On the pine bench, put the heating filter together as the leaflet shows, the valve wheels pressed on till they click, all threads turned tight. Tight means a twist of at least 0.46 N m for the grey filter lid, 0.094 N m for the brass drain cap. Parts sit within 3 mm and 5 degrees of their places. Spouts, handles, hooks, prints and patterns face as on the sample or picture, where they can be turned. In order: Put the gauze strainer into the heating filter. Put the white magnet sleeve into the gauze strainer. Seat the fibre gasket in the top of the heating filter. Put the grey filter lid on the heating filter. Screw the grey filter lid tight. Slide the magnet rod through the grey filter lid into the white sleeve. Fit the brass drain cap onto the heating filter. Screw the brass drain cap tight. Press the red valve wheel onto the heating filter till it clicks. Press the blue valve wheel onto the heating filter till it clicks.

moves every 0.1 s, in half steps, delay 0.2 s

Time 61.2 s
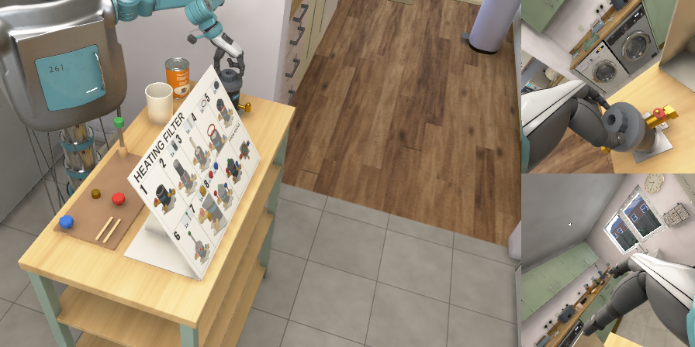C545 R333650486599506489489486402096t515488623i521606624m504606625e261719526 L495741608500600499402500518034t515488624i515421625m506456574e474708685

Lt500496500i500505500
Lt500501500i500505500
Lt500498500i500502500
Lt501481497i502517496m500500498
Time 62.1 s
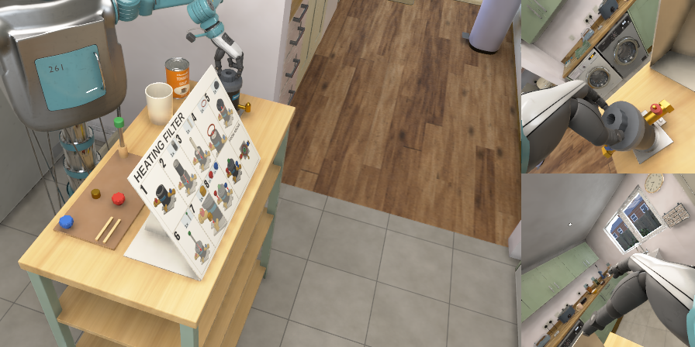C545 R333650486599506489489486402096t515488623i521606624m504606625e261719525 L495741608500600501410500544027t516483624i514427625m507456571e471705692

L499500498498604501500t502459486m500500497
L498500500498602501500
L498500500498600500500i507540483m500500497
L498500500500602500500
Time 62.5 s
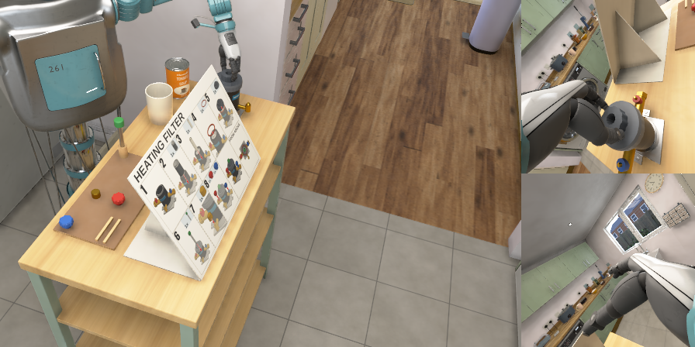C545 R333650486599506489490486402096t515488623i521606624m504606625e261719526 L494741608500600501464499593026t516483624i514427625m507456567e466702699

L498500500500606500500m500500497
L498500500500612500500
L498500501500614500500
L498500501500614500500m500499498
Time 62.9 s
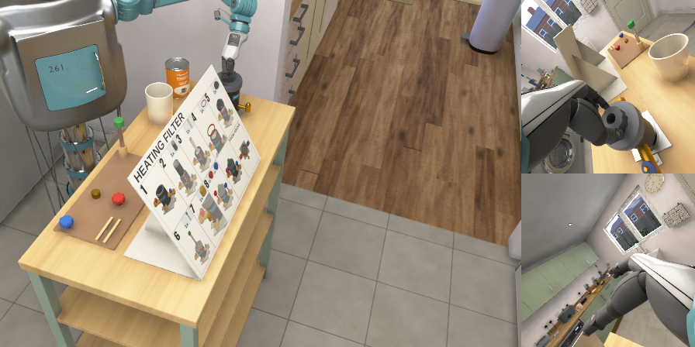C545 R333650486599506489489486402096t515488623i521606624m504606625e261719526 L494741608500600500549500587026t515483624i516427625m507456564e473707689

L498500501500606500500e535520404
L498500501500594500500
L498500501500564498500
L498500501500528498500t503460487i505539484
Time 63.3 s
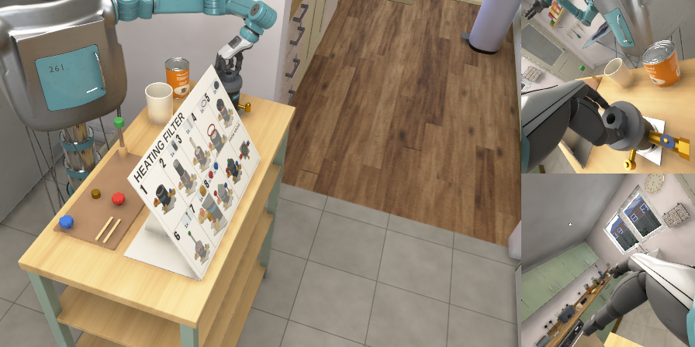C545 R333650486599506489489486402096t515488623i521606624m504606625e260719526 L494741608499600500594501533027t515483624i516427625m507455562e480711669

Lt501480496i502520495
L500498502t501500500i500500501
Lt500501500i500499500
Lt500501500i500499500
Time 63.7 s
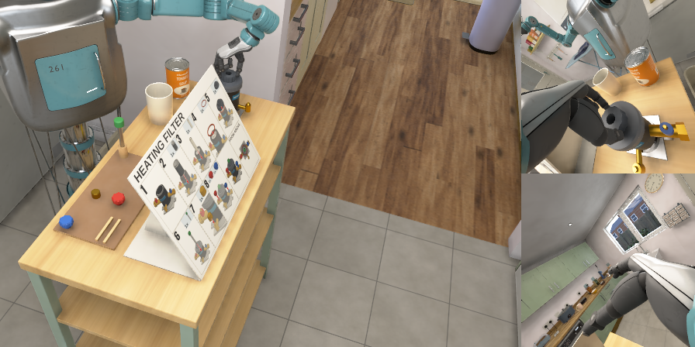C545 R333650486599506489489486402096t515488623i521606624m504606625e261719526 L494741608500600500596500527029t514484625i516426626m507455562e480712666

L500498500500480500500t500501500i500499500
L500498500500446500500t500502500i500497500
L500498500500416500500t501507499i500491499m500501505
L502498500500398500500t502509499i500488499m500501506
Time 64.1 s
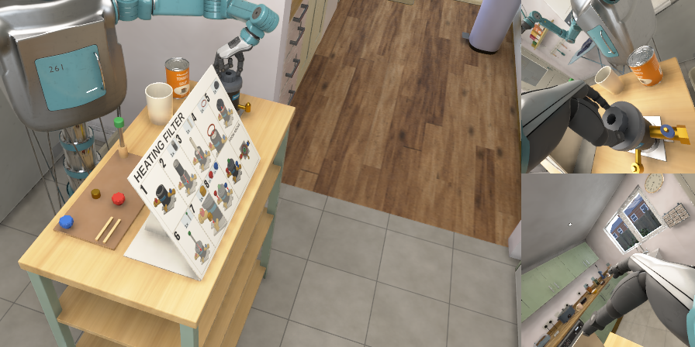C545 R333651486599506489490486402096t515488623i521606624m504606625e261719526 L494741608500600500586500551034t514487625i516423626m507455562e479711671

L502498499500390500500t501505500i500493500m500499507
L502500499500386500500t500501500i499498500m500500506
L502500500498388500500t500498500m500500505
L502500500498392500500t500498500i500501500m500501504
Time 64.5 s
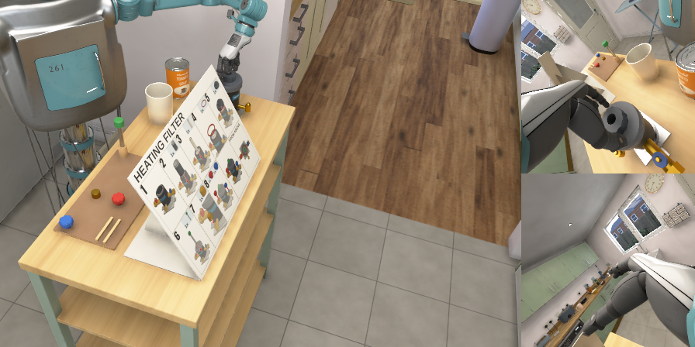C545 R333650486599506489490486402096t515488623i521606624m504606625e261719526 L494741608500600501524499597044t515493624i515414625m507456571e472706690

L502500500498396500500i500501500e472486539
L502500500498400500500
L502498500498400500500
L500500500500398500500
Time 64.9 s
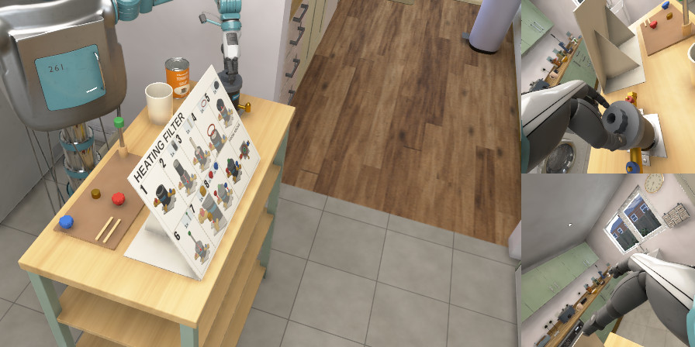C545 R333650486599506489489486402096t515488623i521606624m504606625e261719526 L494741608500600501451499587041t515492624i515415625m507456574e466702699

L502500499498396500500
L504498499498402500500
L502500500500416500500t500497500i500503500
L500502502500448500500t500495500i500506500
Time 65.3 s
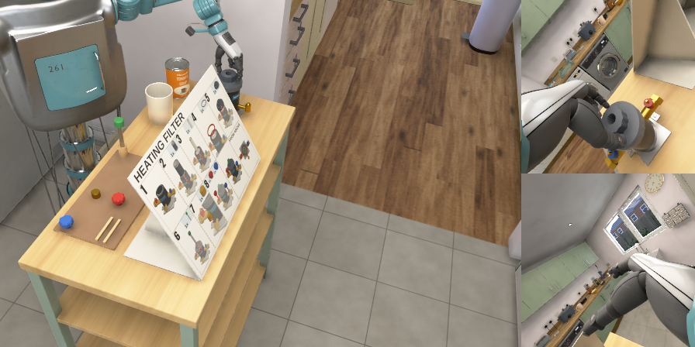C545 R333650486599506489489486402096t515488623i521606624m504606625e261719526 L495741608500600500406500533041t515492624i515415625m507456574e471705691

L500504502
L500504502502496500500t500496500i500505500
L500502500t500496500i500505500
Li500505500
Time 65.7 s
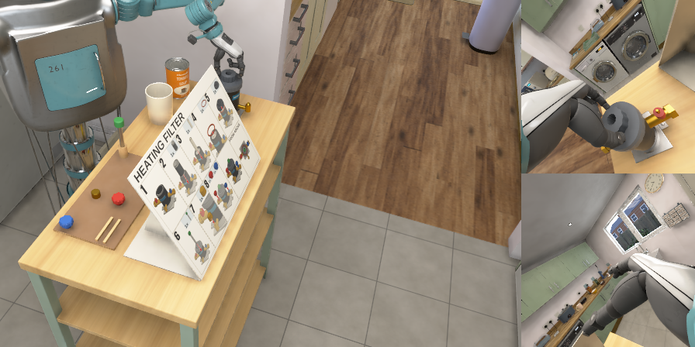C545 R333650486599506489489486402096t515488623i521606624m504606625e261719526 L495741609500600500402500518034t515487624i515421625m507456574e474708685

Lt500501500i500505500
Li500505500
Lt501490499i501508499
Lt502473495i503522494m500500497
L498500500500506500500t503460489i505536487
L500500500500534500500t504459487i505538484m500500497
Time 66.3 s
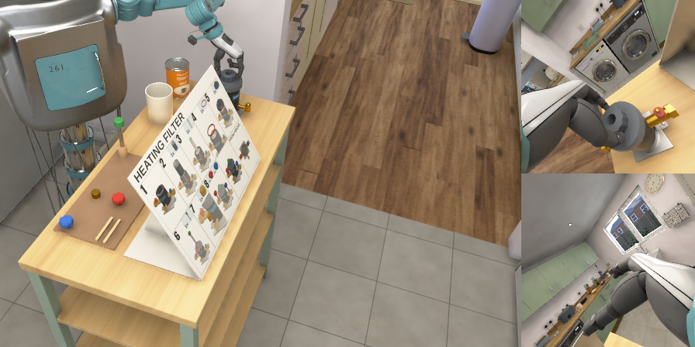C545 R333650486599506489489486402096t515488623i521606624m504606625e261719526 L495741608500600500402500518029t515485624i515427625m507456573e475708685

L500500498500566500500t504458486i504540483m500500497
L499500498500590500500t507458486m500500497
L499502498500602502500i502539483m500500497
L499502498500604502500m500500497
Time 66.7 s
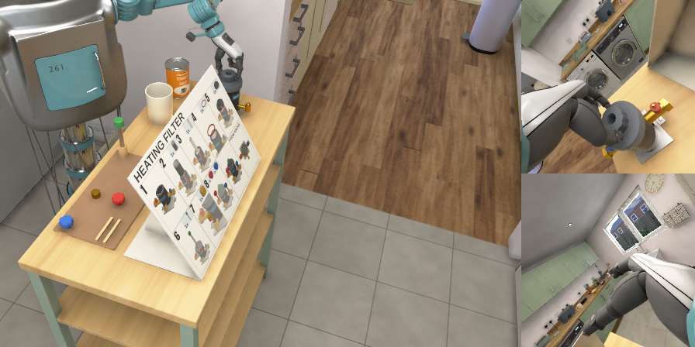C545 R333650486599506489489486402096t515488623i521606624m504606625e261719526 L495741608500600501418500557027t513483624i518427625m507456569e469704694

L498500500498602501500
L498500500498600500500m500500497
L498500500498602500500
L496502499500606500500
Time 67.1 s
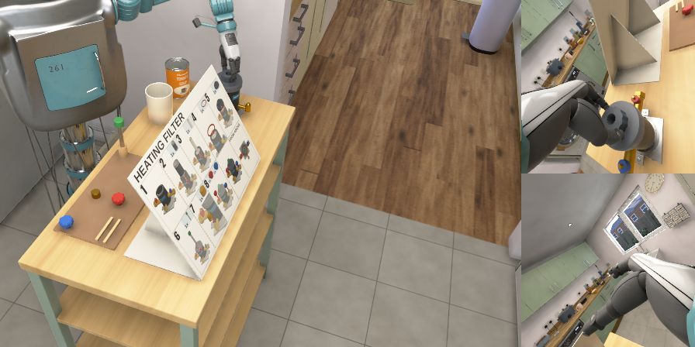C545 R333650486599506489489486402096t515488623i521606624m504606625e261719526 L494741608500600500478500598027t517484624i515427625m507456566e466702698

L496502501500610500500i506539484m500499498
L498500501500612500500
L498500501500614500500e545528406
L495500503498608500500
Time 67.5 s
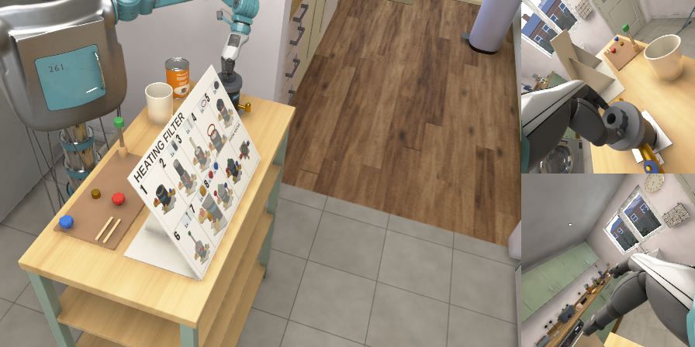C545 R333650486599506489489486402096t515488623i521606624m504606625e261719526 L494742608500600500554500584027t517483624i516427625m507455563e475708685

L497500503500596498500
L497500503500572500500
L499500504500538500500
Lt501476495i502523494
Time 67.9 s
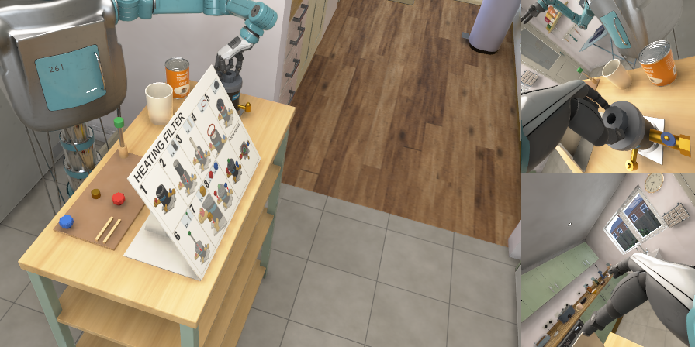C545 R333651486599506489489486402096t515488623i521606624m504606625e260719526 L494742608500600500595500531027t516483624i516427625m507455563e480712667

L500498502t500498500i500502500
Lt500501500i500499500
Lt501501500i501499500
L500498502500484500500t501501500i501499500
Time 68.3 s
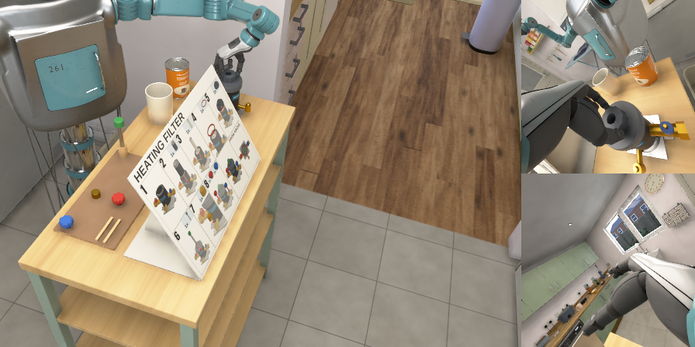C545 R333650486599506489489486402096t515488623i521606624m504606625e260719526 L494741608500600500597500526030t516485624i516425626m507455563e481712666

L500498500500452500500t500502500i500498500
L500498500502422500500t500507500i499492500m500501504
L500498500500400500500t500508499i499488499m500501506
L502500500500390500500t499505500i499493500m500500506
